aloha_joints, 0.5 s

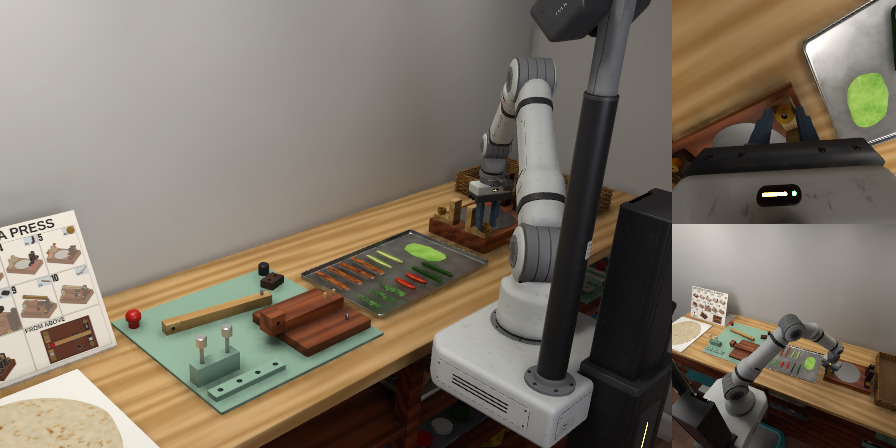R joints 45 41 94 0 44 -24, 470 -409 84, 0 0 -100, 36 93 0, 33. Torso joints 560. Base. Camera -612 1223 890, 66 -64 -40, -69 -73 4
[0.785, 0.722, 1.643, 0.003, 0.775, -0.414, 0.30, 0.560, 0.000, 0.000, 0.000]

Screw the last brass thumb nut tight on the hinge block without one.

[0.783, 0.723, 1.639, 0.002, 0.778, -1.536, 0.30, 0.560, 0.000, 0.000, 0.000]
